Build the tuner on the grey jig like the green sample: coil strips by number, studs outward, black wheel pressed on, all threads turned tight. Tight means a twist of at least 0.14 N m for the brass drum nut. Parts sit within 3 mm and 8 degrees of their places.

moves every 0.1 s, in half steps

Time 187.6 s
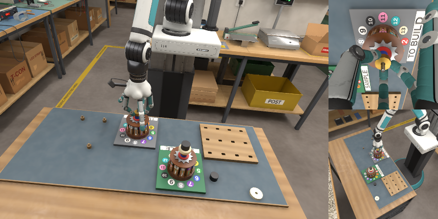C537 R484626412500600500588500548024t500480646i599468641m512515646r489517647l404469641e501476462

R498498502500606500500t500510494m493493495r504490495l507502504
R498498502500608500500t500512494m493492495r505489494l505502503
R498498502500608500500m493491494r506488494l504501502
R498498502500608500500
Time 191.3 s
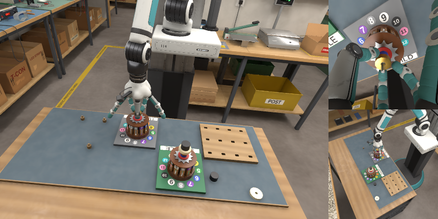C537 R484626412500600500489500599034t500475646i604466637m515520646r484520647l400467639e501476461

R500498502498398500500i508497493l491497494
R498498502500394500500l492498494
R498498502500394500500t500499500l495498495
R498500502500394500500
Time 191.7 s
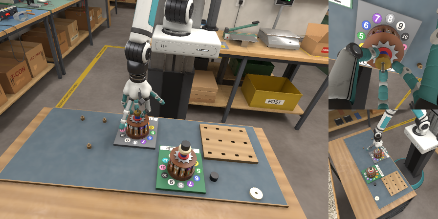C537 R484626412500600500417500556034t500475647i612464630m515520647r485520646l389464631e501476462

R500498502500392500500i501500499l498499498
R500498502500392500500l498500499
R500498502500394500500
R498500502500394500500
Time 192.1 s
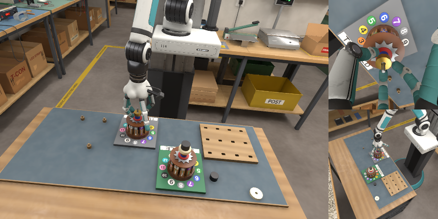C537 R484626412500600500402500480034t500474647i613464629m515520647r485520646l387463629e501476462

R498498502500392500500
R500498502500392500500
R500498502500394500500
R500500502500394500500
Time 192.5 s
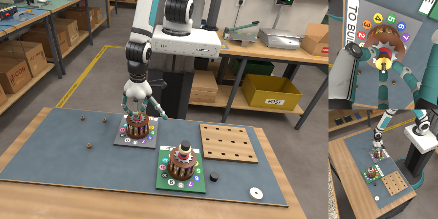C537 R484626412500600500438500421034t500474647i613464629m515520647r485520646l387464629e501476462

R498498502500392500500
R498498502500392500500
R500498502500394500500
R500500502500394500500
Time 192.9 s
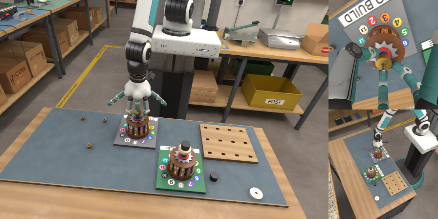C537 R484626412500600500523500403034t500474647i613464629m515520647r485520646l387464629e501476462

R500498502500392500500
R498498500500392500500
R498498502500394500500
R500500502500394500500
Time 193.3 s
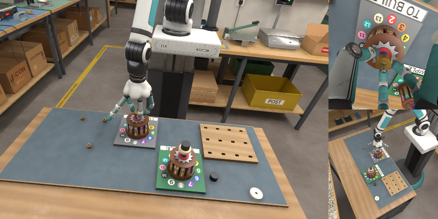C537 R483626412500600500586500448034t500474647i613464629m515520647r485520646l387464629e501476461

R500498502498394500500
R500498502498392500500
R498498502500392500500
R498498502500394500500
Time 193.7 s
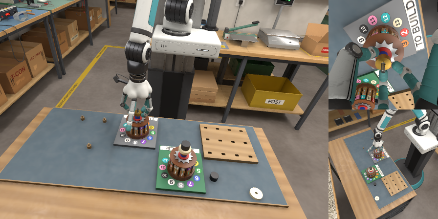C537 R483626412500600500597500525034t500474647i613464629m515520647r485520646l387464629e501476462

R500498502500394500500t500504500m497497500r502498500
R500498502500394500500t500505500m497496500r502497500
R500500502500412500500t500505500m497496500r502497500
R498500502498442500500t500505500m497495500r502496500
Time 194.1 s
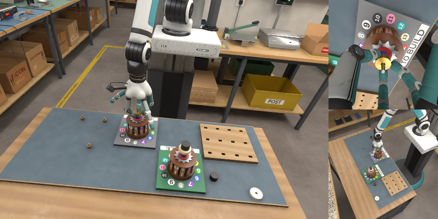C537 R484626412500600500558500581027t500478647i613464629m513517647r487518646l387464629e501476461

R498498502498470500500t500500499m497495500r503496500
Rt500502499m499498499r500499500
R500498502500498500500t500507496i498500502m497494496r503496497l501500501
Rt500513494i494502505m495491494r505493495l505501504
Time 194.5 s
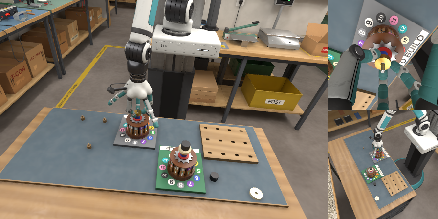C537 R484626412500600500551500586025t500479647i612464630m511517647r488517646l387464630e501476462

Rt500515493m493489493r507491494l507502506
Ri494502505r506492495
Ri494502505l506502505
Ri494502505l506502505
